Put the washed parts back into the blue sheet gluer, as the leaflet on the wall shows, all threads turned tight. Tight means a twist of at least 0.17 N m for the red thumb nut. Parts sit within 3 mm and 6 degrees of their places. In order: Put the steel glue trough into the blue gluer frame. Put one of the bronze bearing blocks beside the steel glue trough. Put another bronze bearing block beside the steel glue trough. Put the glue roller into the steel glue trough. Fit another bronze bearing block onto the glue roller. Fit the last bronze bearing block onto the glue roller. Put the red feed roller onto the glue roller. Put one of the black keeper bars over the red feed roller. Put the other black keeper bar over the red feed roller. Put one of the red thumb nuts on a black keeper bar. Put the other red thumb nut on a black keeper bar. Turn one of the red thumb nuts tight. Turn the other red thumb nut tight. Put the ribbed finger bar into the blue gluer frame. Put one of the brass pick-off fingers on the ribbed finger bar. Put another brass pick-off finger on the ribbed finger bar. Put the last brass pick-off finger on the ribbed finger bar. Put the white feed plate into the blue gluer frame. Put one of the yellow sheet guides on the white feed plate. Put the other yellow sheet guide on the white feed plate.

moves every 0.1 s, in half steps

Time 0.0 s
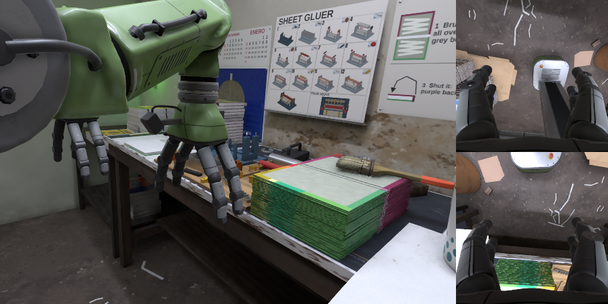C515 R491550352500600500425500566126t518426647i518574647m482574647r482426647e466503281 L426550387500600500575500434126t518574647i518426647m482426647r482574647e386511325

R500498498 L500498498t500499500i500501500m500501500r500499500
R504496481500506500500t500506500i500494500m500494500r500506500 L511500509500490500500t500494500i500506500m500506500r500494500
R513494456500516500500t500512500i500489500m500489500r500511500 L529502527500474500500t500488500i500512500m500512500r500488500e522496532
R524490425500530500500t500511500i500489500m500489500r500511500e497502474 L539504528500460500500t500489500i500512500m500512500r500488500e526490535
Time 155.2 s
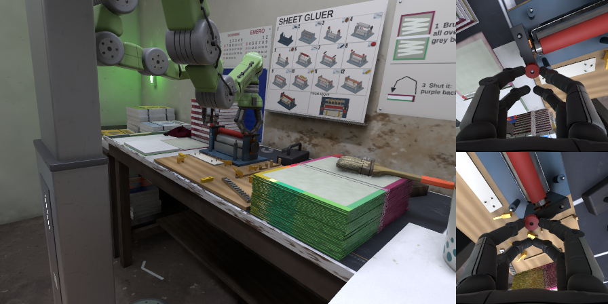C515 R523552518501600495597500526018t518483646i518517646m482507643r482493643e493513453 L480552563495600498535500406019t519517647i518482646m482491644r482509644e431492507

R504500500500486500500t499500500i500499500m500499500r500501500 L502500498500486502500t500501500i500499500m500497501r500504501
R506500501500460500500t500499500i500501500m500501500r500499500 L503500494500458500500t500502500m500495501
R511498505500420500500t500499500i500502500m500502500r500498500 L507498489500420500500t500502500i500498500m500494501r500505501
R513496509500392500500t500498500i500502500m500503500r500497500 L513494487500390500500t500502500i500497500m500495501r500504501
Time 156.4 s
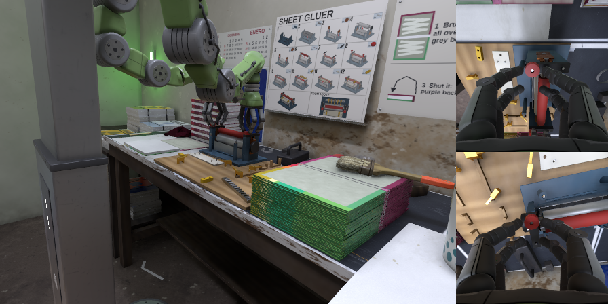C515 R525551525504600503438500578028t518477646i518522646m482521646r482480646e493508454 L487550561504600496570500572029t519523647i518478647m482478646r482522646e433502509

R489500509502380500500 L512500515500378500500
R486502504500380500500 L508502517500378500500
R486502502500380500500 L504502518500378500500
R484502500500380500500 L500502516500376500500
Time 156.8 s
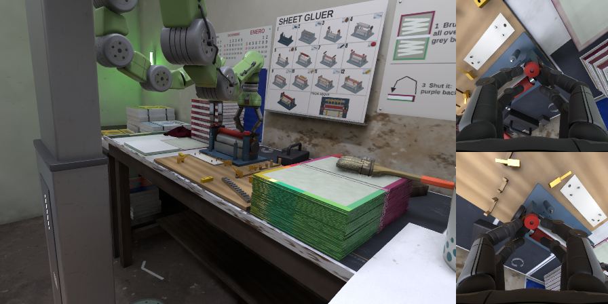C515 R522551526500600505400500505028t518477646i518522646m482522646r482478646e493507454 L489551565505600501491500600029t519523647i518478647m482478646r482522646e434506510

R485500496500380500500 L496500515500376500500
R487500491500380500500 L491500513500378500500
R489500487500380500500 L489500511500378500500
R490502485500380500500 L487500508500378500500
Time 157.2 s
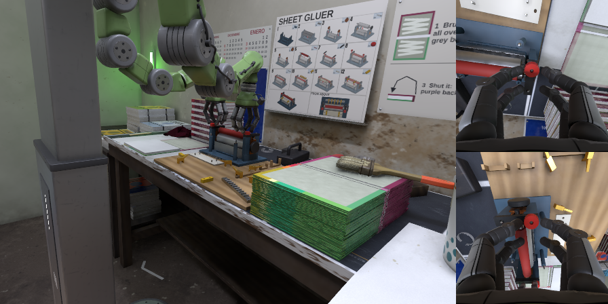C515 R518551525496600504430500429028t518477646i518522646m482522646r482478646e492505453 L487550568503600505418500558029t519523647i518478647m482478646r482522646e435509511

R494502485500380500500 L486500504500378500500
R498500484500380500500 L486500502500378500500
R502500482500380500500 L486500500500378500500
R504502481500380500500 L485502494500378500500
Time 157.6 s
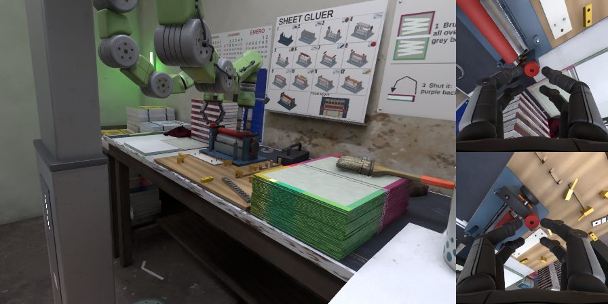C515 R517551522495600500507500400028t518477646i518522646m482522646r482478646e492502452 L483550568499600505403501475029t519523647i518478647m482478646r482522646e435512511

R508502483500380500500 L487500489500378500500
R510502485500380500500 L490500487500378500500
R515500486500380500500 L492502485500378500500
R513504490500406500500 L497504488500404500500
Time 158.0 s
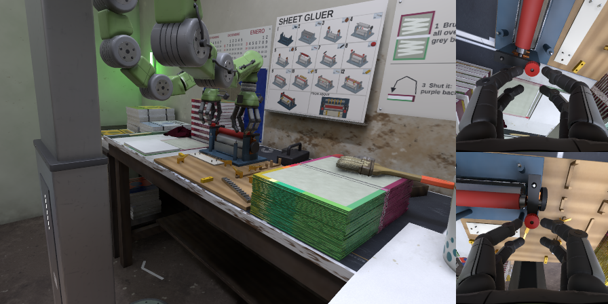C515 R519551518497600496579500439028t518477646i518522646m482522646r482478646e491498450 L480550566496600503456501410029t519523647i518478647m482478646r482522646e434514511

R509506495500450500500 L499508494498450500500
R504510498 L502508498
L502506498500498502500
hold
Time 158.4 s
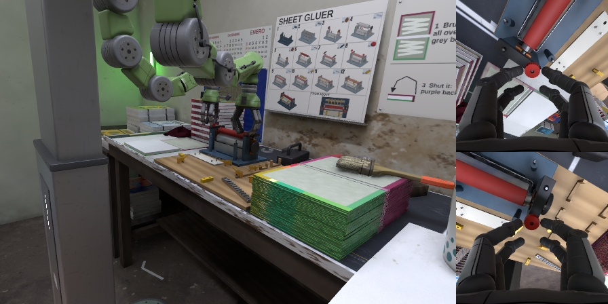C515 R520552518498600495591500458028t518477646i518522646m482522646r482478646e491498450 L480552565495600501477500403029t519523647i518478647m482478646r482522646e434515511

hold
Rt500502500i500498500m500498500r500502500 L502500500500504500500t500497500i500503500m500502500r500498500
R502500500500504500500t500505500i500495500m500496500r500504500 L502500500500506500500t500495500i500505500m500505500r500496500
R502502500500510502500 L502500502500510500500
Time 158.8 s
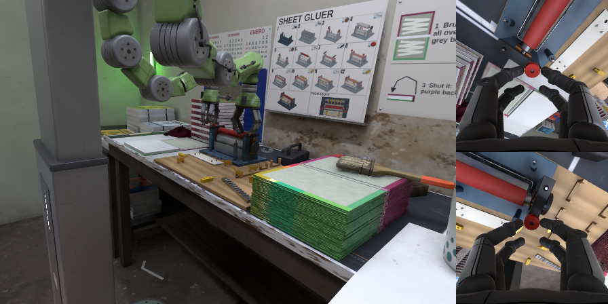C515 R520552518498600495590500457025t518479646i518520646m482520646r482480646e491498450 L480552565495600502476501403024t519520647i518480647m482480646r482520646e434515511

R500502500500522502500t500501500i500498500m500499500r500501500 L504500502500520500500t500499500m500502500r500498500e498490500
R496502504500556500500t500503499i500494498m500494499r500506499 L507500507500556500500t500495498i500508497m500507498r500494498
R491500509500590500500t500505498i500492497m500493498r500507498 L509502511500594500500t500494498i500508497m500507497r500493498
R491500511500610500500t500506498m500492498r500507498 L511502511500614500500i500509497m500507498r500493498e498486502
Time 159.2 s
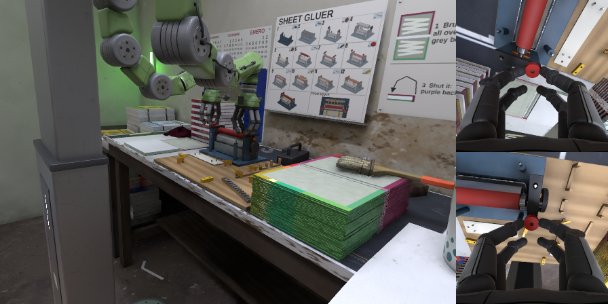C515 R518552519496600496569500428020t518481646i518518646m482515645r482485645e491499450 L481552567496600504442500418020t519518646i518483646m482486645r482515645e434513511

R493500513500614500500t500506498i500492497r500505498 L515500508500616500500
R498500514500616500500 L517500506500616500500
R500500516500616500500i500492498 L519500504500618500500
R504500516500616500500 L518502500500618502500
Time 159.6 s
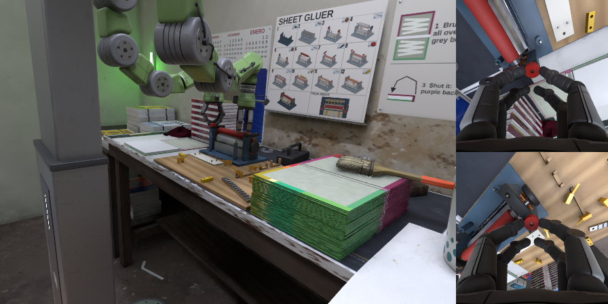C515 R517552522495600500495500400019t518482646i518518646m482510644r482490644e492502452 L484552569500600505401500487019t519518646i518483646m482490644r482511644e434510511

R506500515500616500500 L518500496500618502500
R510500513500616500500 L517500492500618500500
R513500511500614500500 L515500490500616500500
R515500508502614500500 L513500487500616500500
